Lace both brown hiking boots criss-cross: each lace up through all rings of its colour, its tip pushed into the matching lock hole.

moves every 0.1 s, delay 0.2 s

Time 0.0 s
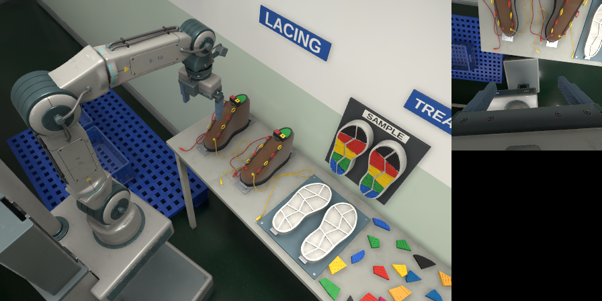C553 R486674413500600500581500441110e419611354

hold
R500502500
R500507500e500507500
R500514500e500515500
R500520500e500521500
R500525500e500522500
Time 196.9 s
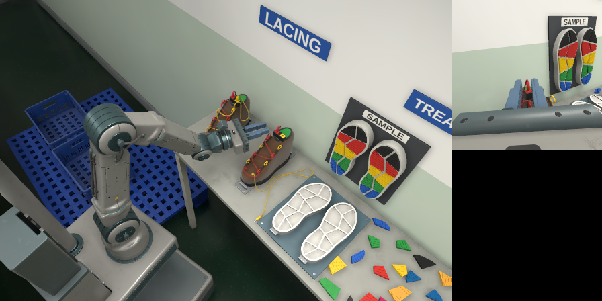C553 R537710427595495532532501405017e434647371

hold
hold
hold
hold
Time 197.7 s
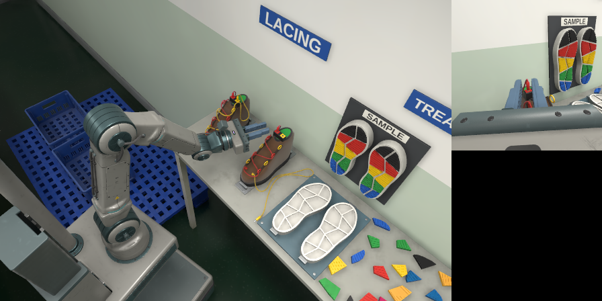C553 R537710427595495532532501405017e435647371

hold
hold
R489501496492503504500
R478502490483505510500
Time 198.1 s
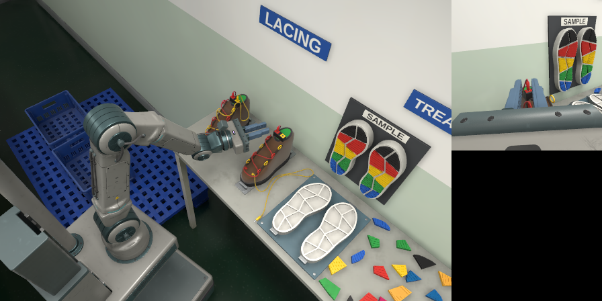C553 R537710427595495532532501405017e435647371

R471504483476508513500
R474509479473510514500
R479514477471509516500
R488518473471508519500
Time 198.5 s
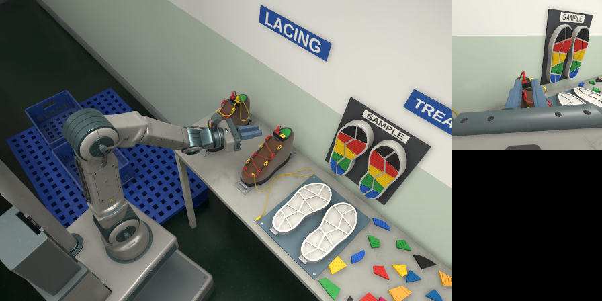C553 R528711422596516522525480405017e421645361

R497521470472507521500
R503524469475504524500
R507525468478501526500
R509525468482498528500
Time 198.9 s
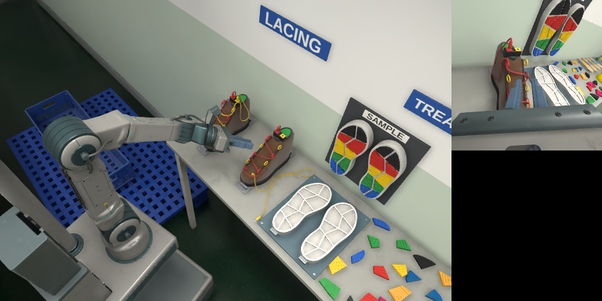C553 R524719411588547500526451417017e418645358

R510525470486495528500
R509523471490493527500
R509523471493491527500
R509524471495489528500
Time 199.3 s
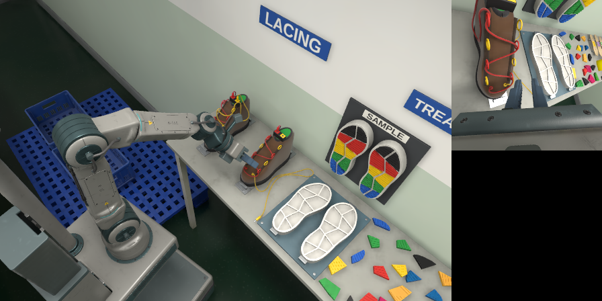C553 R527729397564576489550448430017e424645361

R510524471496488529500
R510525472498484531500
R510527472501479533500
R508528477503482526500
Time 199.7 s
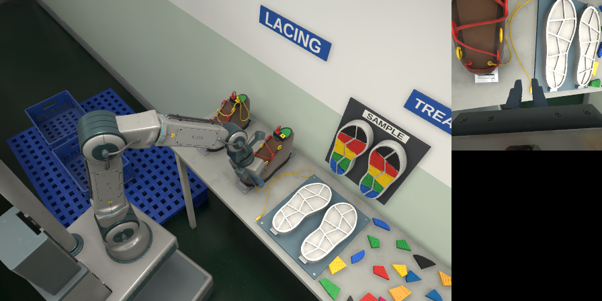C553 R532739385529595490577471443017e439648366

R505528486504489514500e534512497
R500519495503494505500
R499509498
hold
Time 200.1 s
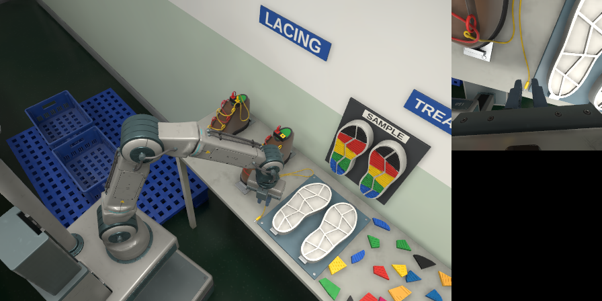C553 R534751376500600499592500461017e455653366

hold
R501501500
R502508502
R502516504500499500500
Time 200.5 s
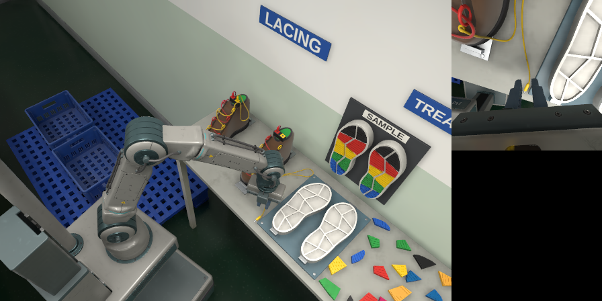C553 R534752376499600499593500462017e455653366

R502519504
R501517502
R500514501
R500512500
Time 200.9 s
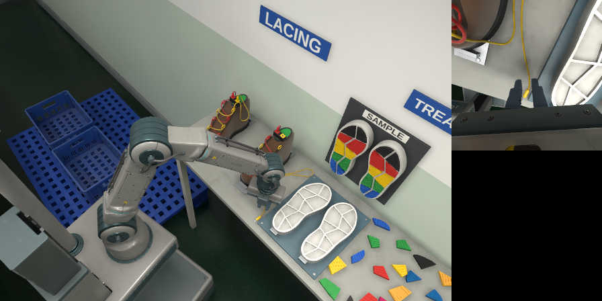C553 R535758377499600499593500463017e459655367

R500507500
hold
R500500500
R500500500501499500483
